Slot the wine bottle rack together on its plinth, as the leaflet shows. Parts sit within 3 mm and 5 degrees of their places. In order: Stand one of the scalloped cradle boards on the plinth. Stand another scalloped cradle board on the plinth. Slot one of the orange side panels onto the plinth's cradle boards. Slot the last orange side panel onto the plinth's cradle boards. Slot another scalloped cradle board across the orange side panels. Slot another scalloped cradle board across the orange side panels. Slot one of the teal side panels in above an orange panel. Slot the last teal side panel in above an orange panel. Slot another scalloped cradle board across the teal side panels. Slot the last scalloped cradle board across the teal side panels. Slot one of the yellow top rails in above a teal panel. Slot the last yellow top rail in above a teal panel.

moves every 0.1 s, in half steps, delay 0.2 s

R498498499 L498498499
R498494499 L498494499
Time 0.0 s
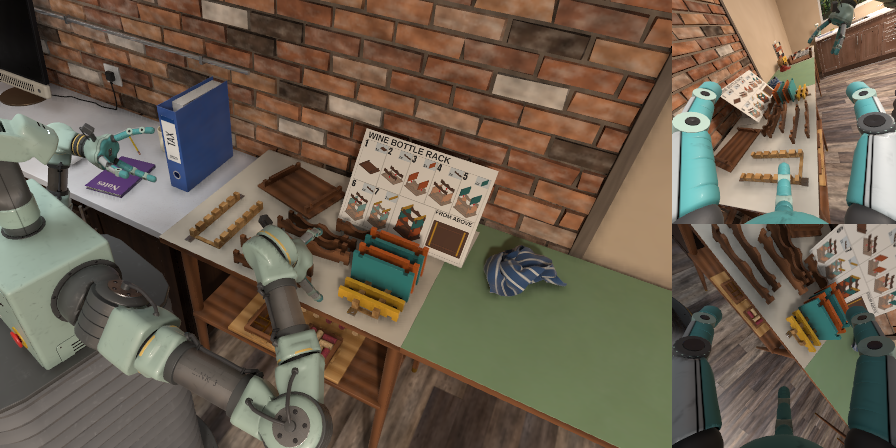C540 R494690439519575564598482492142t500418647i571541647m429541647e499673339 L387682520597507477478485404142t500582647i571459647m429459647e317741505

R498484499e502488504 L498484499e500486500
R498468499e501472503 L497468498e500470500
R497450498e502456504 L497450498e502452501
R497434498e504446508 L497434498e503440507
R497430498e504444508 L498430499e502436508
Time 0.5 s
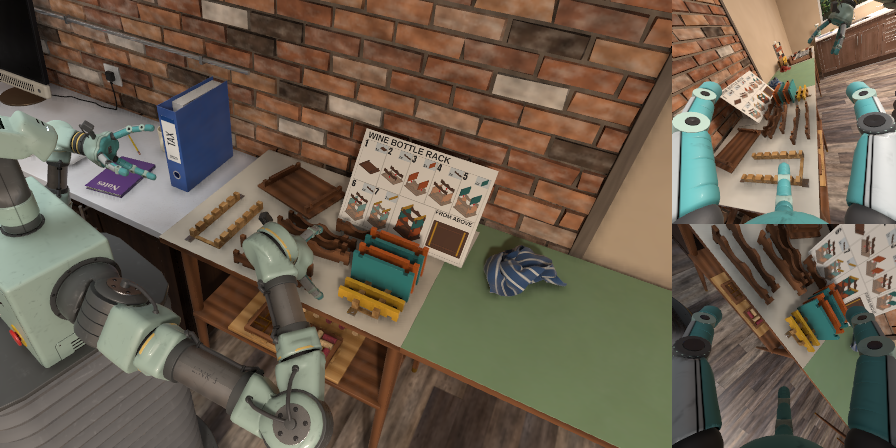C540 R494687439519575564598482492142t500418647i571541647m429541647e499671339 L387680520597507477478485404142t500582647i571459647m429459647e317739506

R498432499e504444508 L498432499e501436506
R498434499e503444507 L498434499e501438503
R497436501e504442505 L498436499e502438501
R497436501e502442504 L497438498e501440498
